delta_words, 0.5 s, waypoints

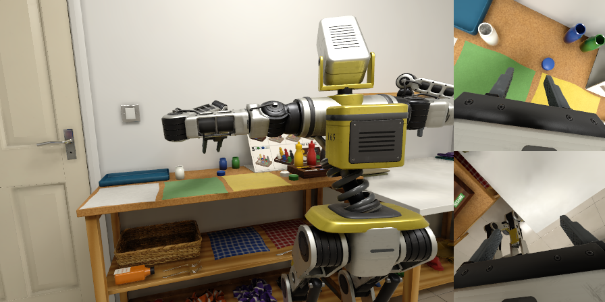R 716 109 1018, 0 100 0, 98 0 -22, 110. L -78 158 1129, -21 86 47, 91 0 41, 58. Base. Camera 301, -1 15 99, 100 4 0

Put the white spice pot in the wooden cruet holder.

L left 153 down 76 away 27 tipaway 1 ccw 1 B500500500
